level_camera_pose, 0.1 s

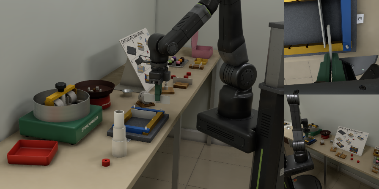R 73 526 1503, 0 100 0, 33 -1 95, 2. Base. Camera 639, 0 32 95, 100 -1 0
R518631626500600500533499595002 B500500500

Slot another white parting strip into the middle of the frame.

R510634617500600500533500594000
